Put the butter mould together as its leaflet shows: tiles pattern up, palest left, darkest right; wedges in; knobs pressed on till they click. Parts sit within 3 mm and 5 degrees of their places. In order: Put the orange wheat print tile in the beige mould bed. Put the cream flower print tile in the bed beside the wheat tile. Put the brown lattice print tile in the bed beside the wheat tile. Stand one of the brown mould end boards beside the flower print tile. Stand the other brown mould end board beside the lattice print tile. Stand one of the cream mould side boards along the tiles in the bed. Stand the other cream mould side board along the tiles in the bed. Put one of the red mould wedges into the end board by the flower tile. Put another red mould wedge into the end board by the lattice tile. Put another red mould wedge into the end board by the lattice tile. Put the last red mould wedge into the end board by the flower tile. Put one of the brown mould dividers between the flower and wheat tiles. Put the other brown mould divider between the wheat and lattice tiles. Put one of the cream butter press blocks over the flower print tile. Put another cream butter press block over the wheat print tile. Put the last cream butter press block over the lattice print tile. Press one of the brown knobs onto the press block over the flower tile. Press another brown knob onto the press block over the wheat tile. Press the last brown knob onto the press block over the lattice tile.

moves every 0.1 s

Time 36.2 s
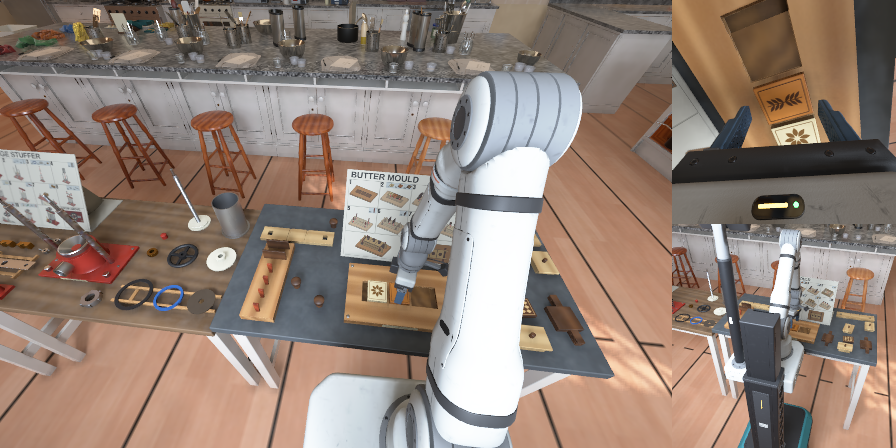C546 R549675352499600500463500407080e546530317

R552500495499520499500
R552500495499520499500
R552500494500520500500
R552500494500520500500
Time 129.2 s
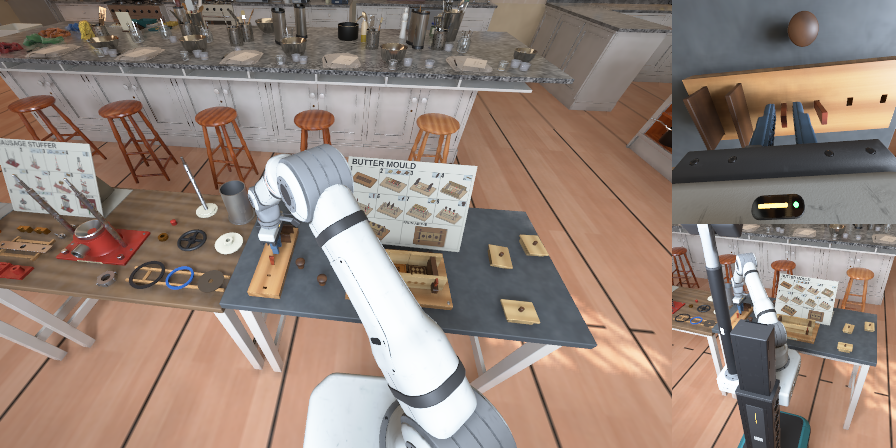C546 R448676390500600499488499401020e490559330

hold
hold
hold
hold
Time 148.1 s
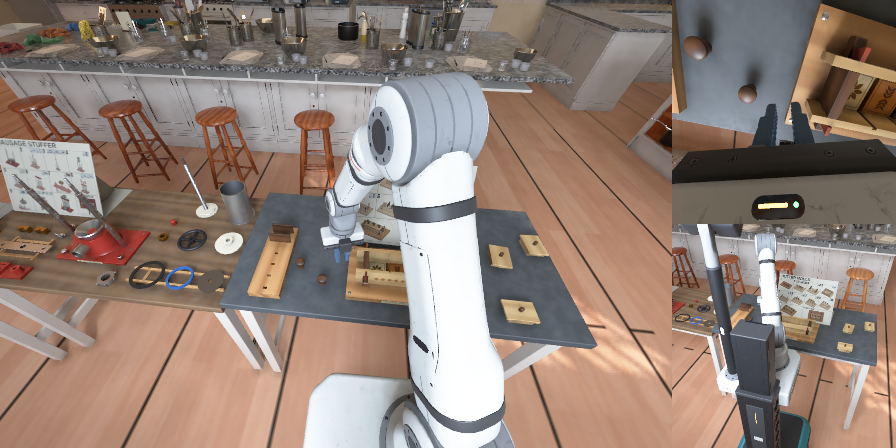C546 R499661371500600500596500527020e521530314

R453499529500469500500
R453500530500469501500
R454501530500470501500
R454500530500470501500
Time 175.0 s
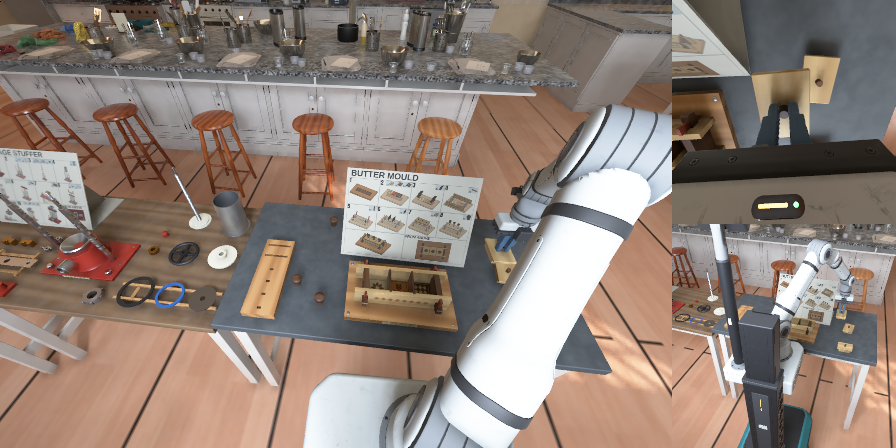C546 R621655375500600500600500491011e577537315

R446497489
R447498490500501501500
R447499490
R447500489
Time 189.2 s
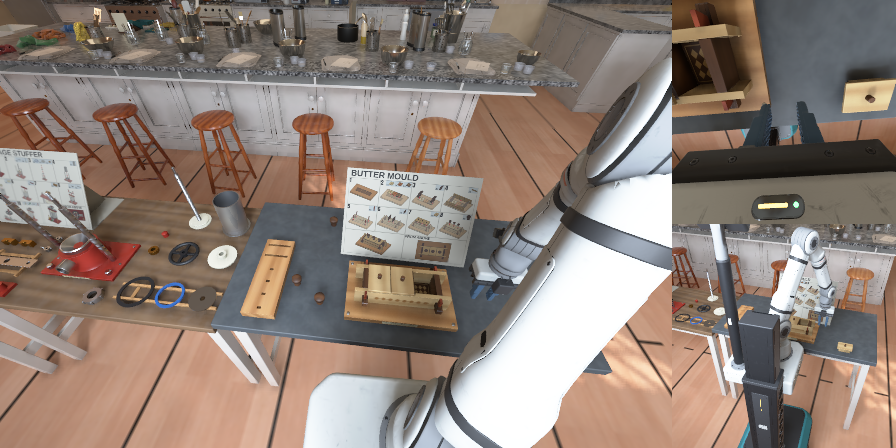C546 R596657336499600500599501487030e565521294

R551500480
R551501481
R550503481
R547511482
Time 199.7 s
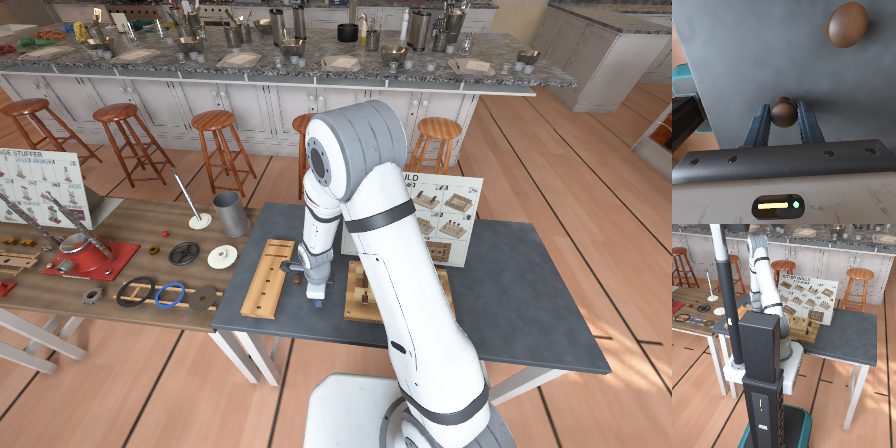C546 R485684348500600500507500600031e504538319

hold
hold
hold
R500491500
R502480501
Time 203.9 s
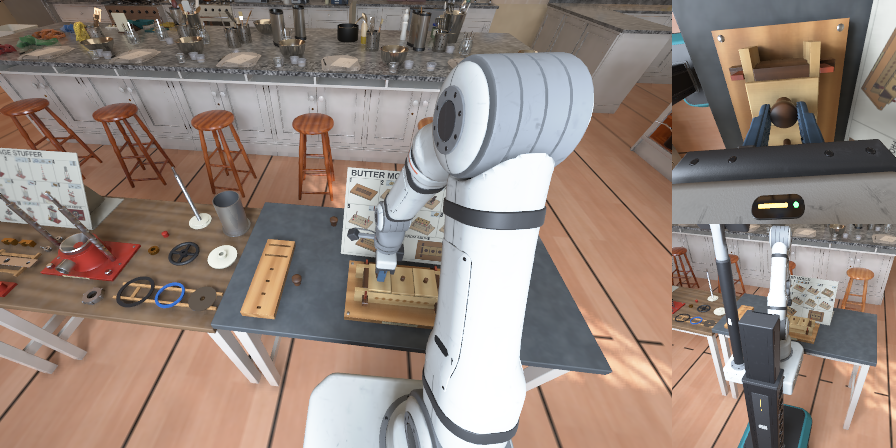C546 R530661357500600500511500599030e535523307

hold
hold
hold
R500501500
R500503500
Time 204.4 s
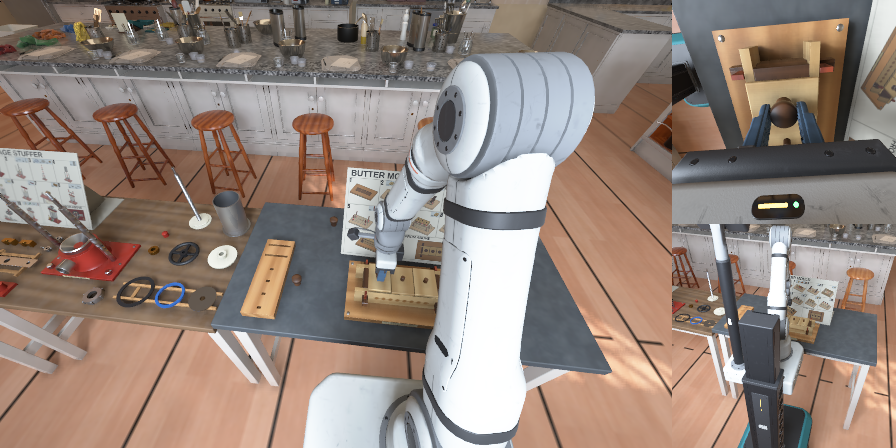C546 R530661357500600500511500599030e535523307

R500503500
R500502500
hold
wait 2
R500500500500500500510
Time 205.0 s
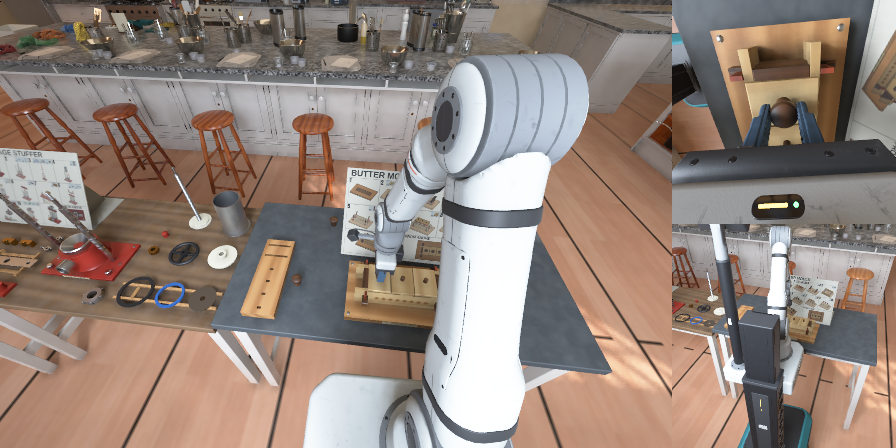C546 R530662357500600500511500599030e535524308

hold
hold
hold
hold
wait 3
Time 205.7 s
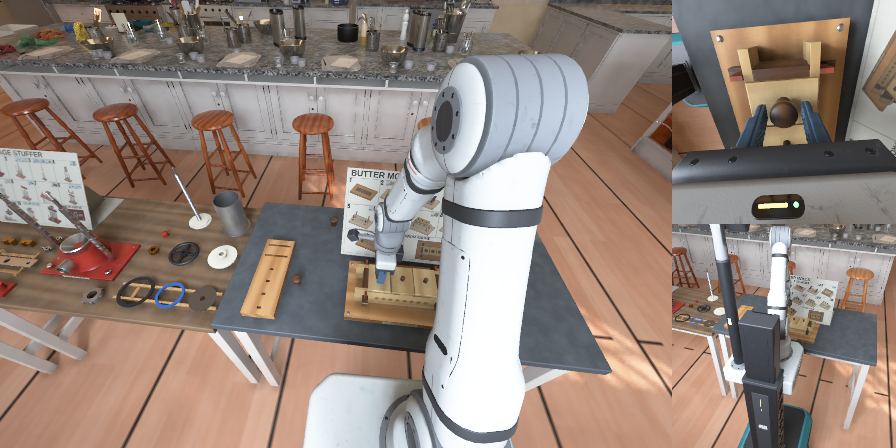C546 R530662357500600500511500599040e535524308

R500491499
R498484500500500500506
R489484501
R478489503
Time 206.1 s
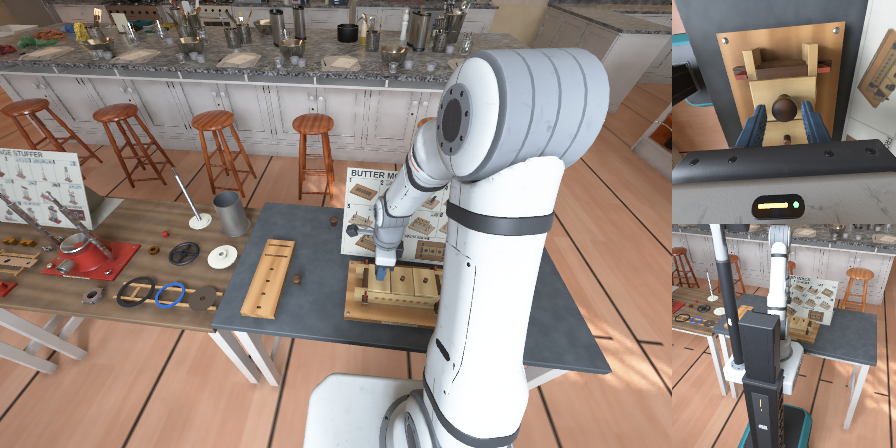C546 R528657357500600500511500599046e534522304

R464497505
R455504506
R450507506500499500500
R448506507
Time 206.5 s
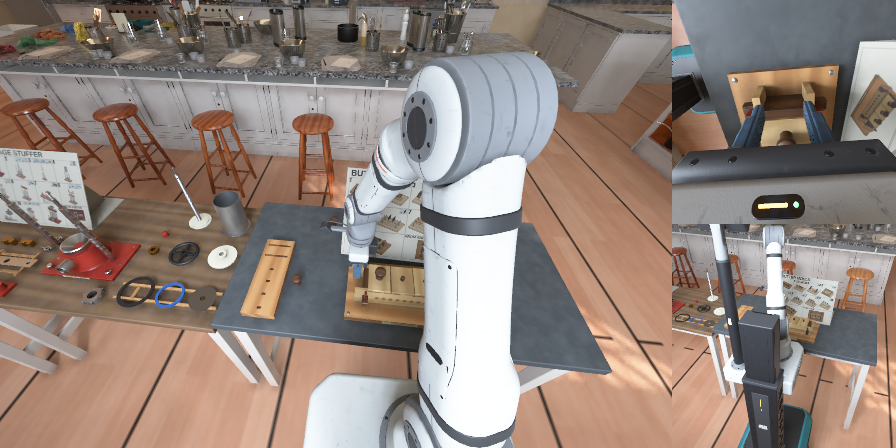C546 R510657359500600500511500599046e526524306

R449504507500499501500
R449504507500499501500
R449506507
R449510506500499500500
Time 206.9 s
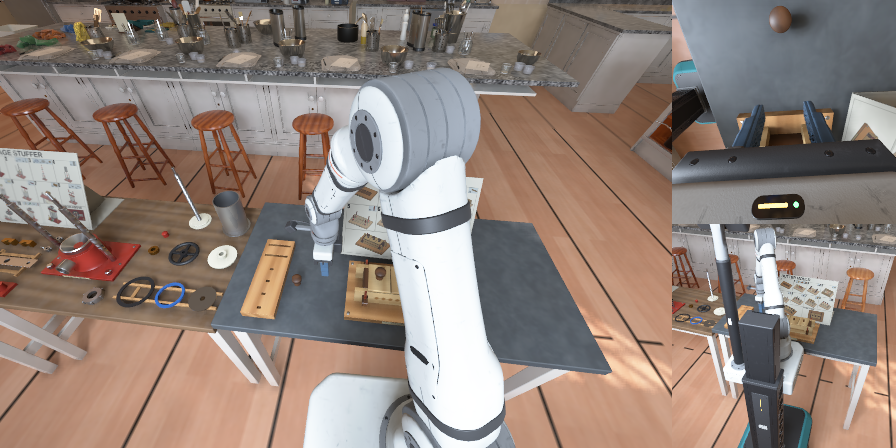C546 R488660362500600500509500600046e514528309

R451514507
R455518506500499501500
R466525505
R478529503
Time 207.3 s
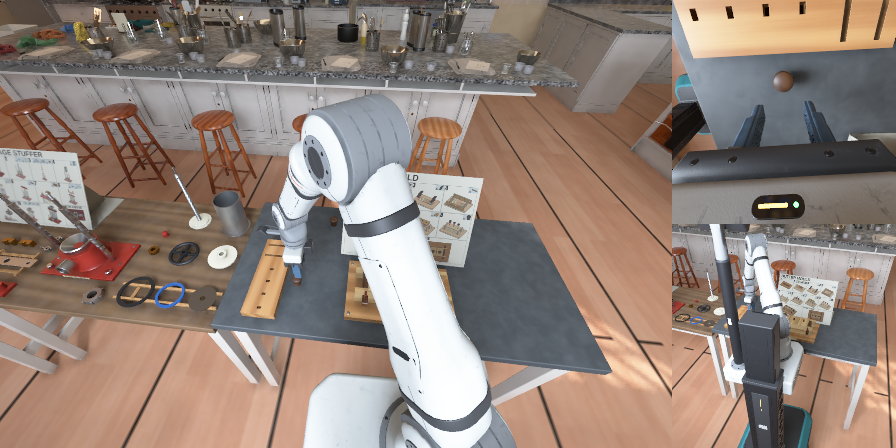C546 R471666364500600500508500600046e502537315

R489526502
R497518500
R500509500
R500502500
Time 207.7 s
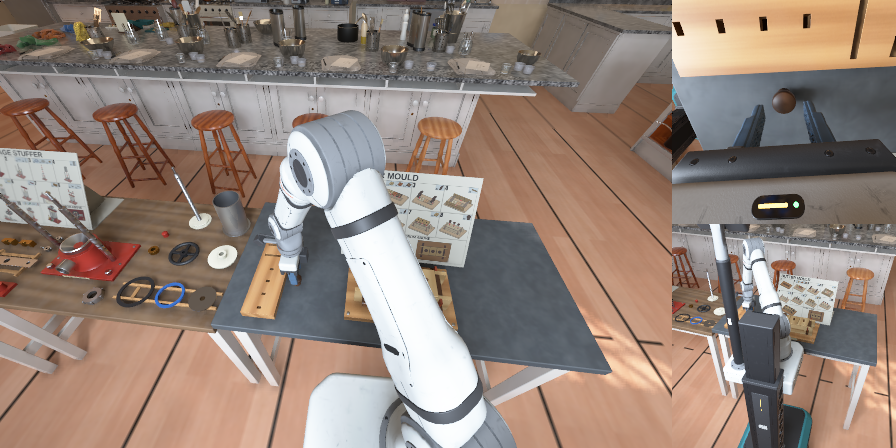C546 R466676364500600500508500600046e498542319

hold
hold
R500505500
R500510499
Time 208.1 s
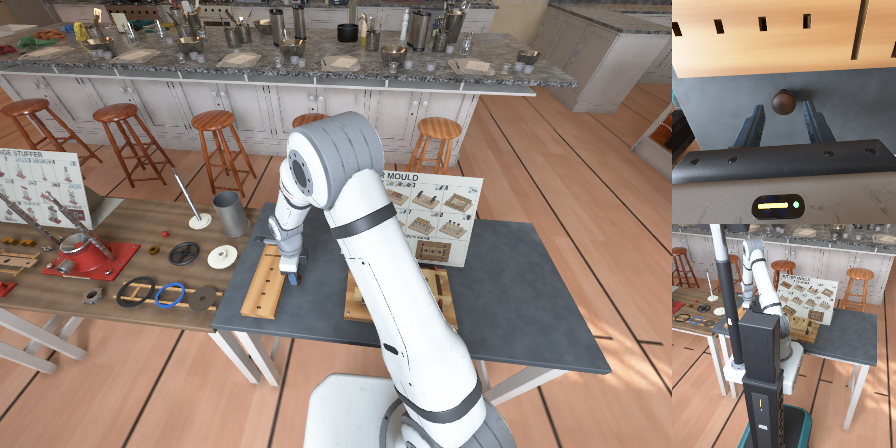C546 R466677364500600500508500600046e498542320

R500514499
R500514500
R500512500
R500509500
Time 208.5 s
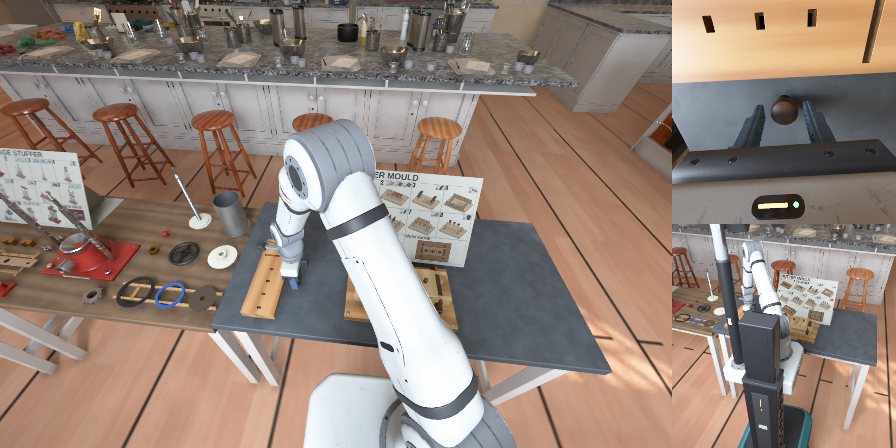C546 R466683364500600500508500600046e496546322

R500505500500499500500
hold
R500500500
R500500500500500500460
R500500500500500500460
R500500500500500500460
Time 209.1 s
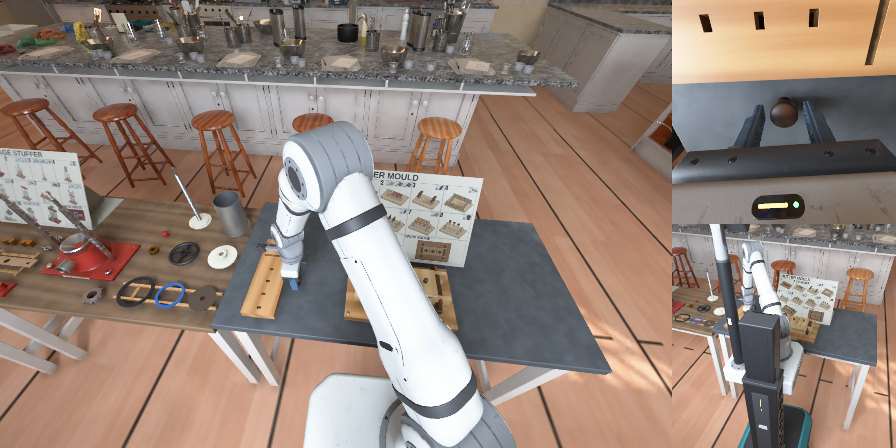C546 R466684364500600500507500600045e496547323

R500499500500500500460
R500499500500500500464
hold
hold
hold
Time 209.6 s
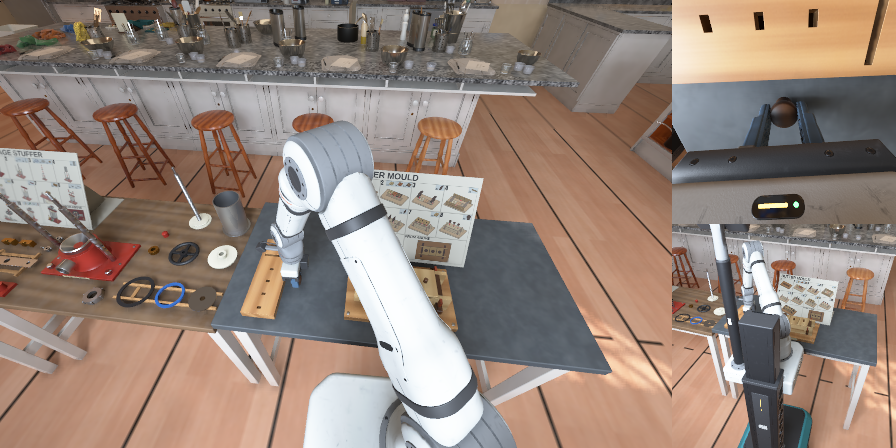C546 R466684364500600500507500600030e496547323

R500491499
R501479499
R503465499
R507456499
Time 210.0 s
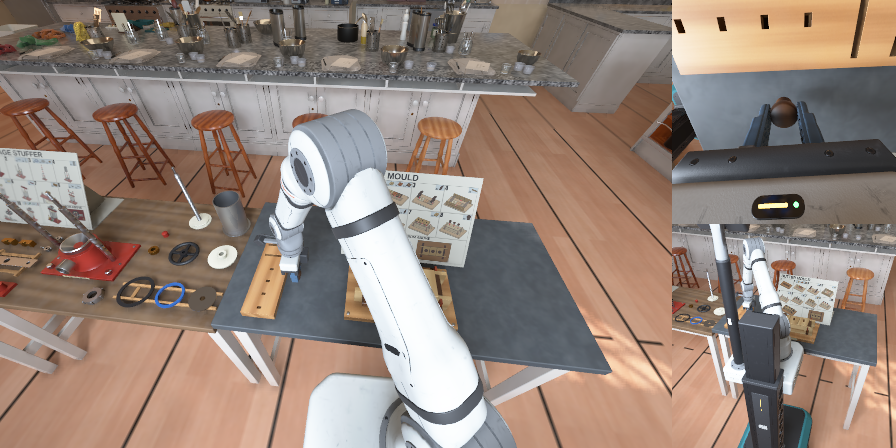C546 R467673364500600500507500600030e499541319

R514452499
R523453497499501500500
R533461496
R541470495
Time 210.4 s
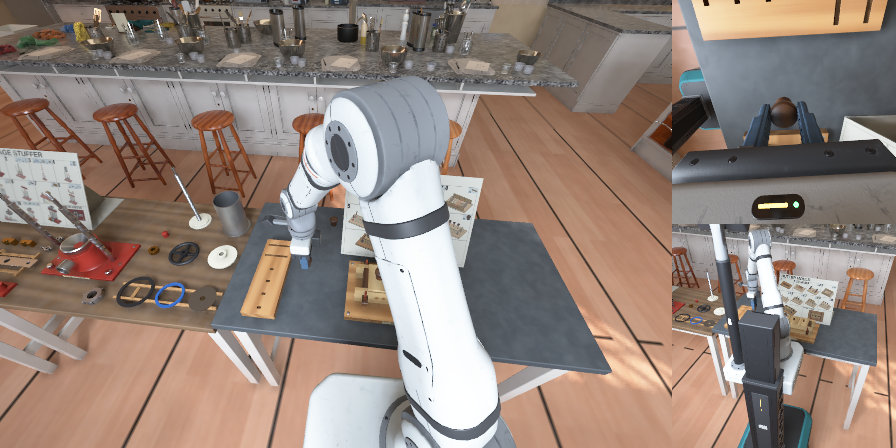C546 R478655363499600499508501600030e510529309

R546478494500501499500
R550484493
R552489493
R553493494
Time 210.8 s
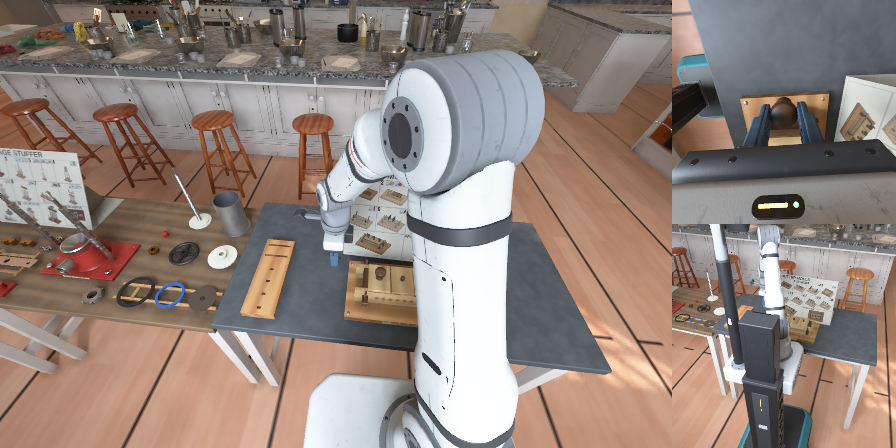C546 R500648360499600499509501600030e522522301

R553497494500501499500
R552499493
R553500493
R553500494500501500500
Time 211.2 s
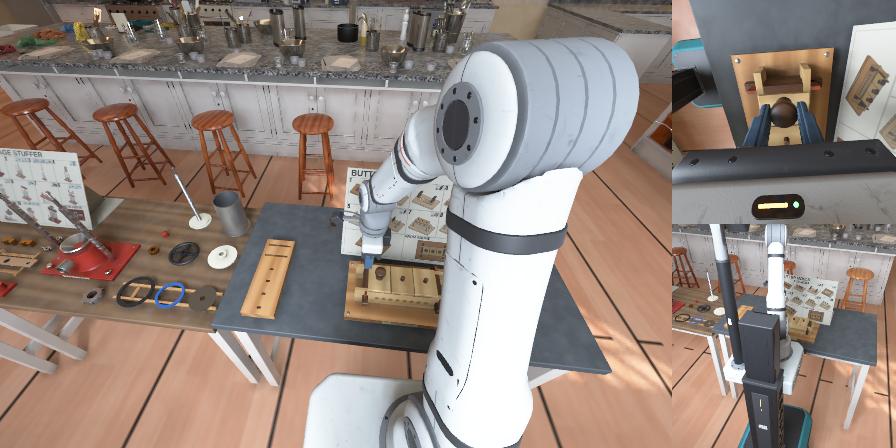C546 R522648358499600500510500599030e532519297

R553502494
R551504494500501499500
R544510495
R535517496
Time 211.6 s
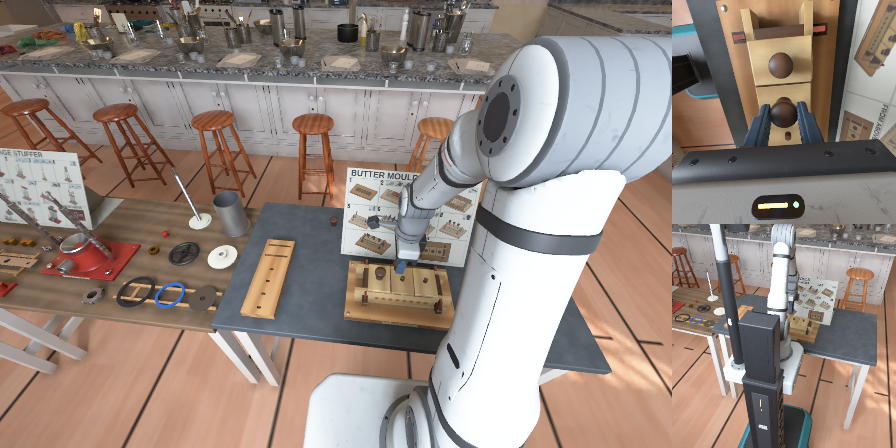C546 R542651355499600500511501599030e540519297

R520519498
R508517499
R501509500
R500503500
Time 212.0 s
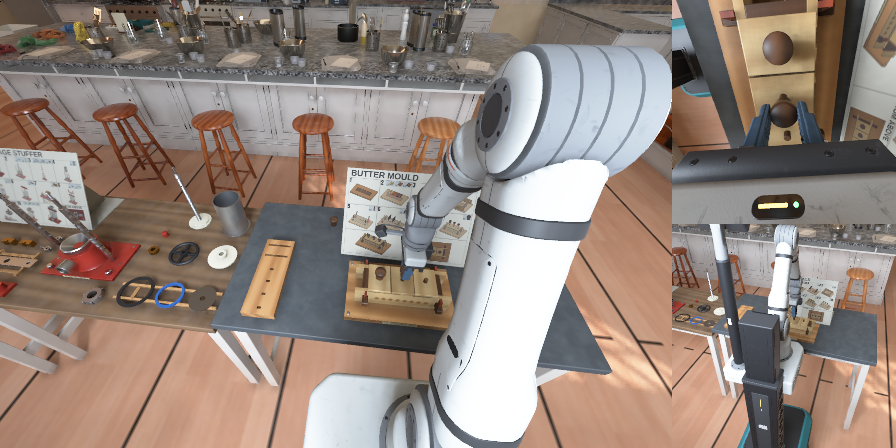C546 R546656355500600500511500599030e542521302

hold
hold
R499504499
R499508499
R499510499
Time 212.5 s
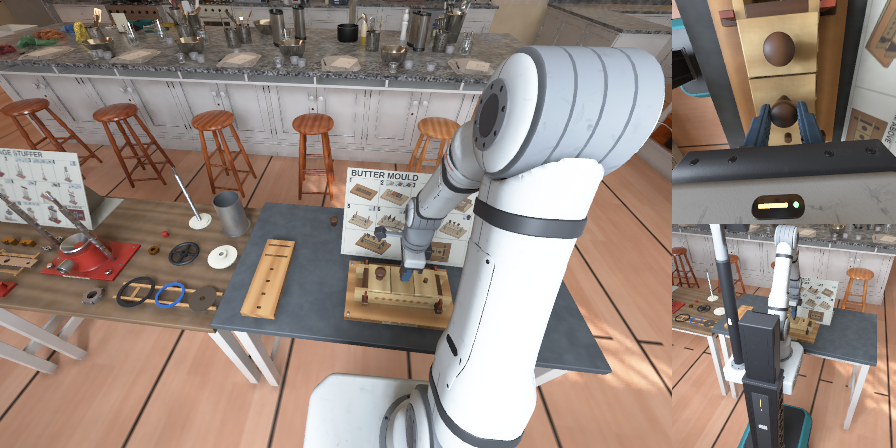C546 R546658355500600500511500599030e542522303

R500509500
hold
hold
hold
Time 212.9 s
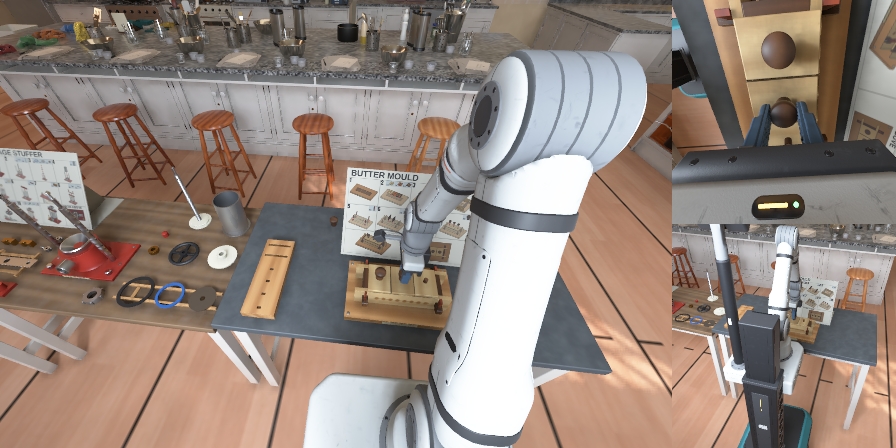C546 R546660355500600500511500599030e543523305

R500500500
hold
R500502500
R500504500
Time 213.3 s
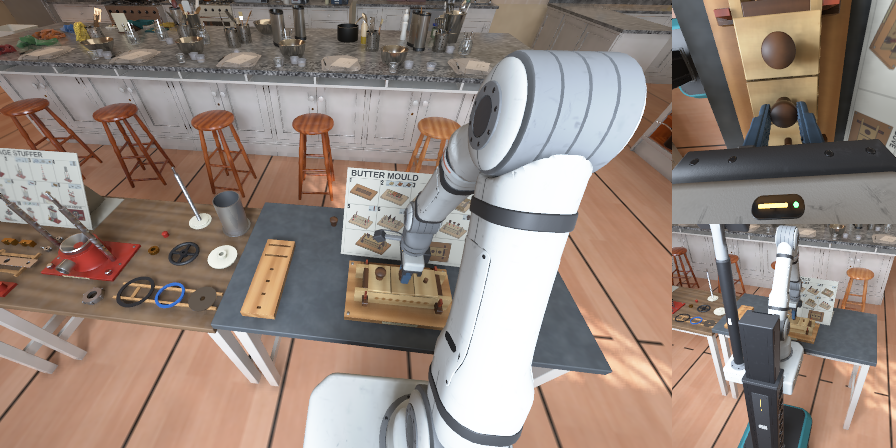C546 R546661355500600500511500599030e543523306

R500506500
R500506500
R500507500
R500509500
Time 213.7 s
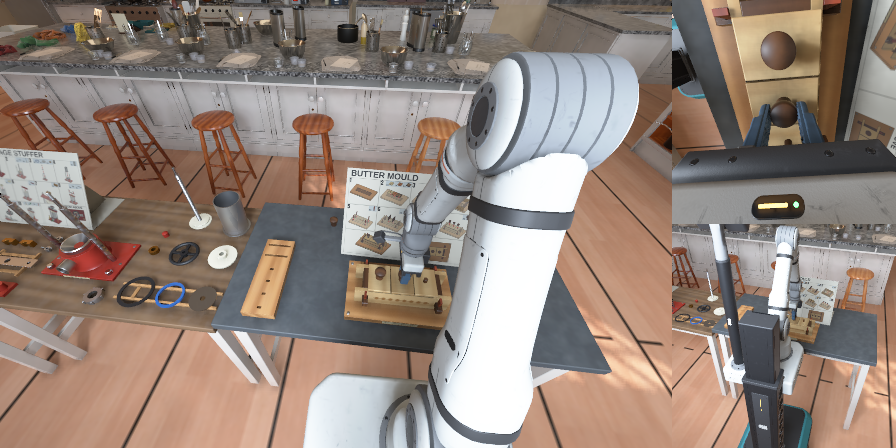C546 R546662355500600500511500599030e543523307

hold
R500507500
R500504500
R500501500
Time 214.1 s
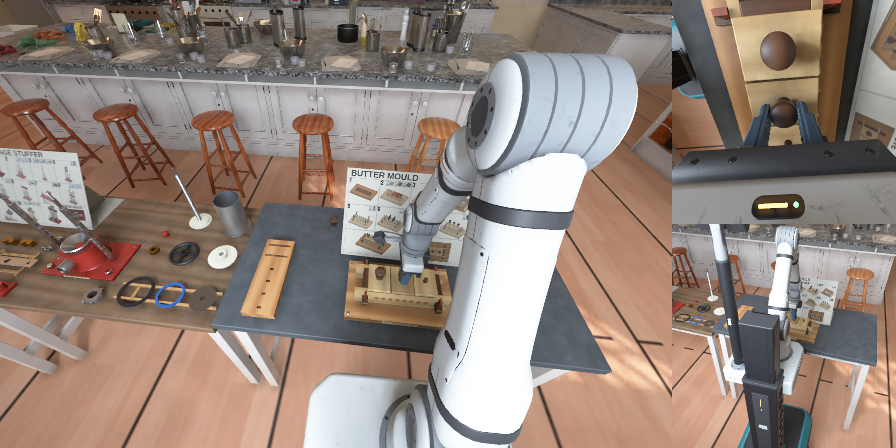C546 R546662355500600500512500599030e543523307

R500498500
R500495500
R500495500
hold
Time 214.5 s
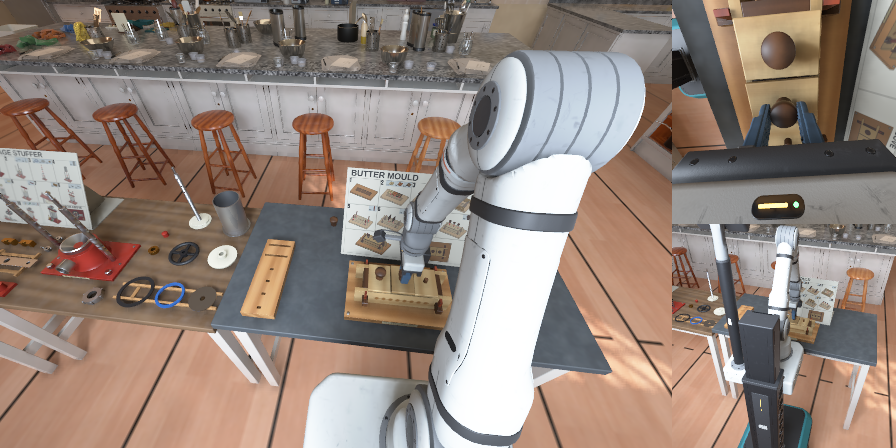C546 R546661355500600500511500599030e543523306

R500499500
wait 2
R500501500
R500503500
R500504500
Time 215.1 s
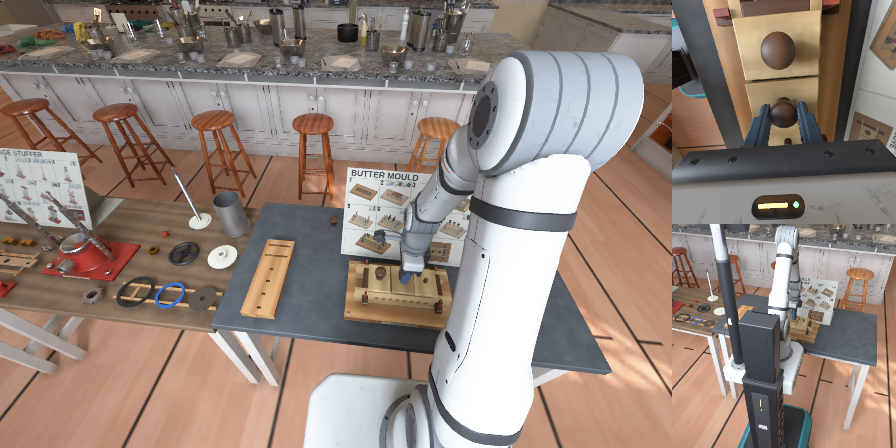C546 R546661355500600500511500599030e543523306

hold
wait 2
R500500499500500500510
hold
R500500500
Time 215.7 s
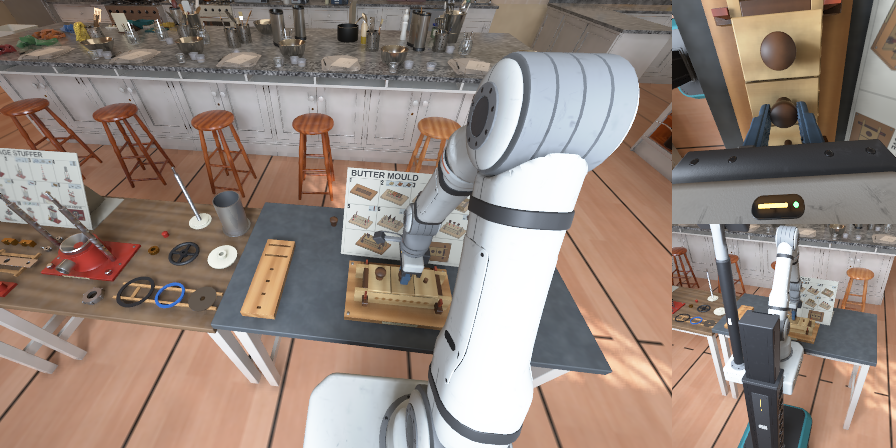C546 R546662355500600500511500599031e543523306

hold
hold
hold
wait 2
R500491500
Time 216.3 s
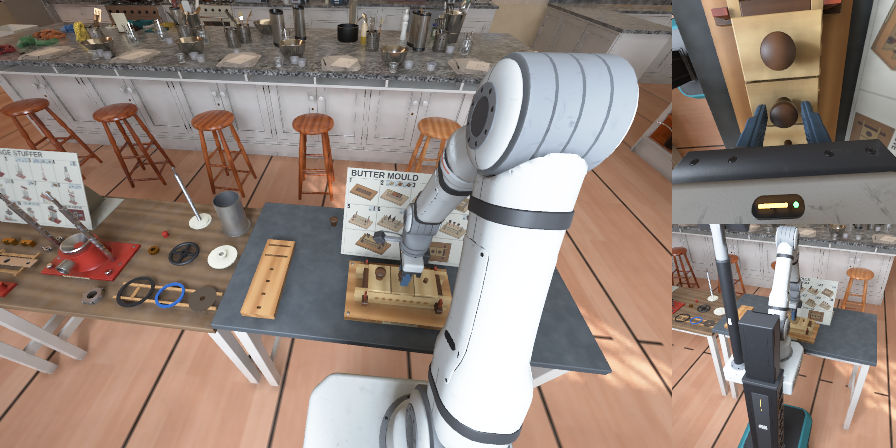C546 R546662355500600500511500599040e543523307

R499481500500501500506
R493473504501507501500
R484471510501516502500
R470478520502528503500
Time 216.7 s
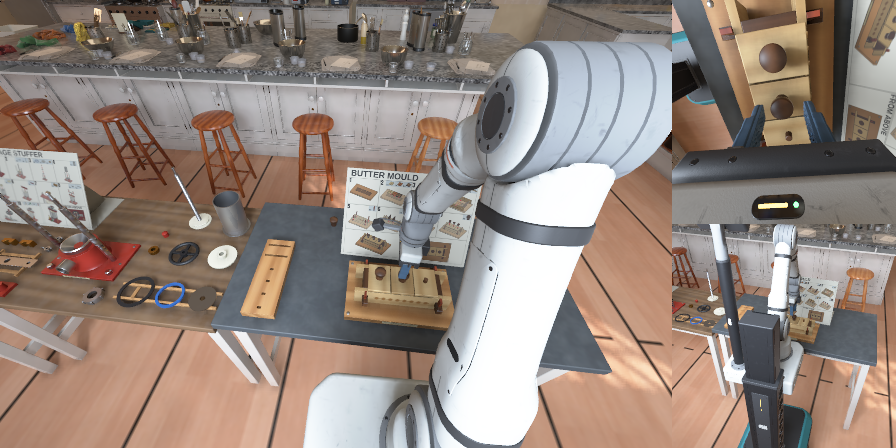C546 R543652357498600501523500597046e541519299

R459487528504539505500
R454494532505545506500
R453498532505545505500
R454499531505544505500
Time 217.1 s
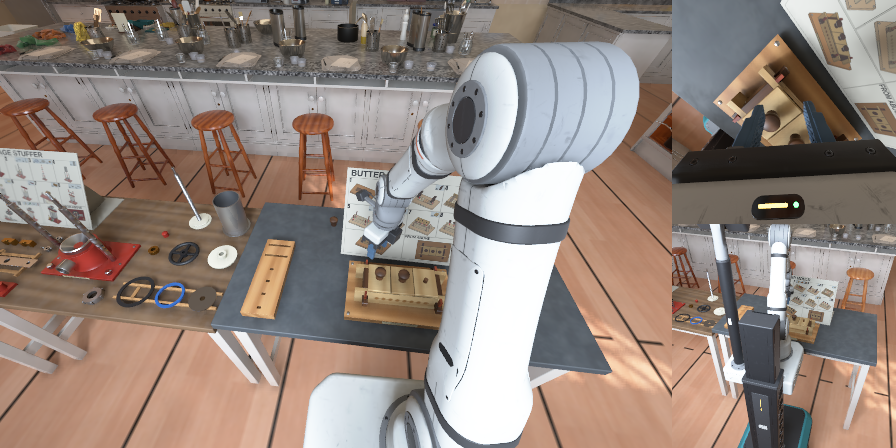C546 R527648368495600508569498572046e534521301

R456500531506543504500
R459499529507542503500
R461500528507540502500
R464500528506539501500
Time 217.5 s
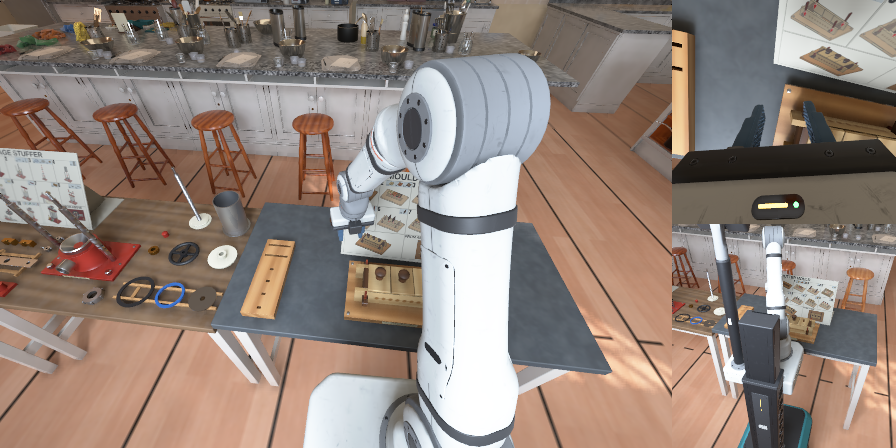C546 R506648382501598520599497510046e525524307

R468500530506540500500
R471500533507541499500
R477501538507544498500
R485501543506547497500
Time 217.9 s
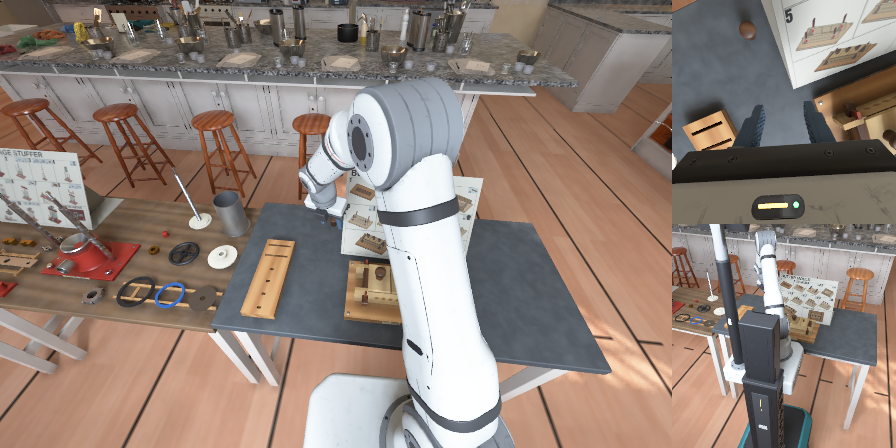C546 R494648396516596523587497451046e514533316

R495502547506548496500
R502504549505546495500
R508509548504544494500
R510516546504541494500
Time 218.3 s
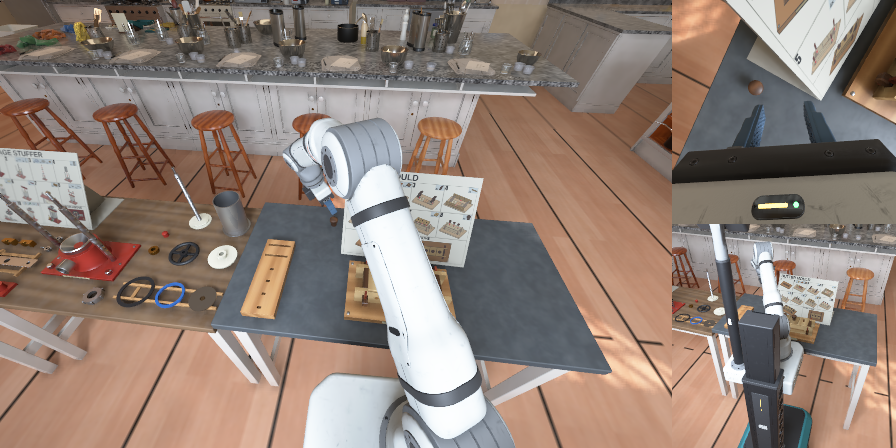C546 R493650416536593510536496407046e506553334

R508529539504535495500
R506540530503527497500
R504545519502517498500
R503543510501508499500
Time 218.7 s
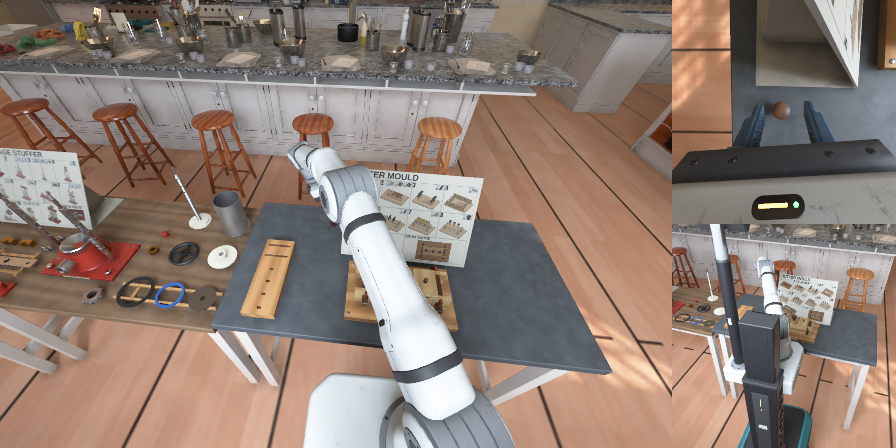C546 R496665429543590496495499400046e504582349

R501533504501503499500
R500521501
R500510500
hold
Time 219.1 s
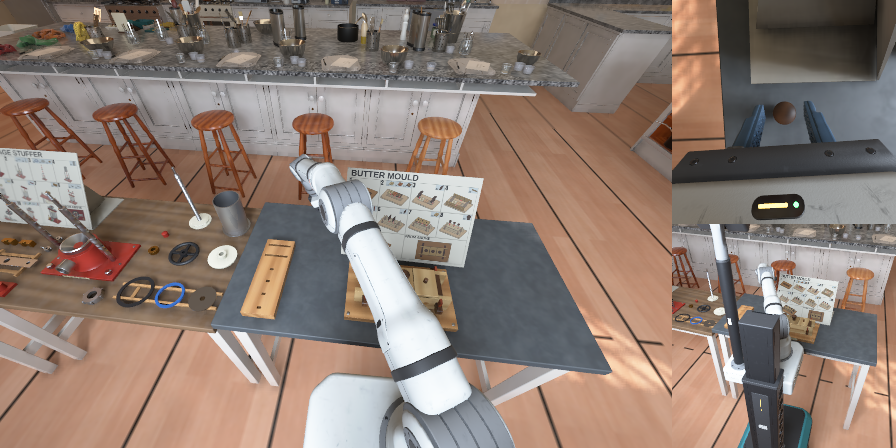C546 R496676430544590496492499400046e503590351

hold
hold
R499505500
R499510500500500501500
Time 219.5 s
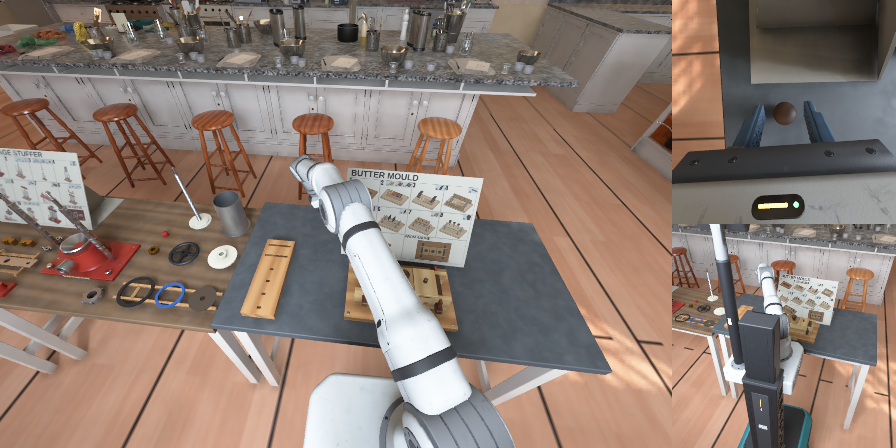C546 R496676430544590496492499400046e503591351

R499514500
R500514500
R500513500
R500510500
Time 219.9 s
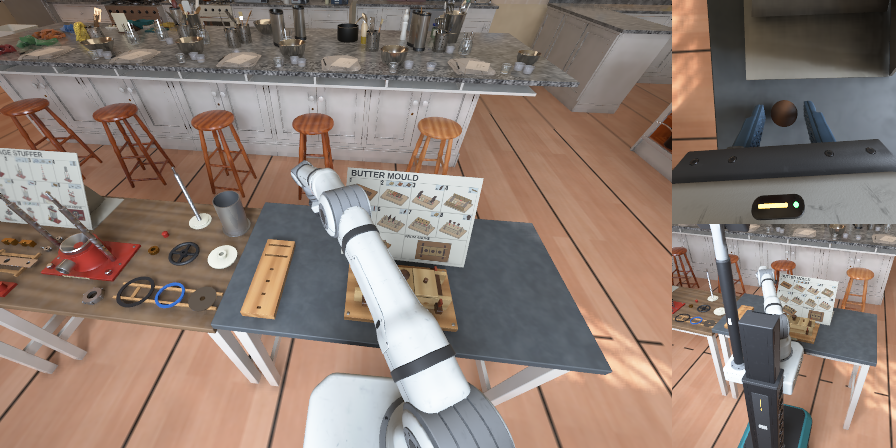C546 R496682430543590496492499400046e503594352

hold
hold
R500500500500500500460
R500500500500500500460
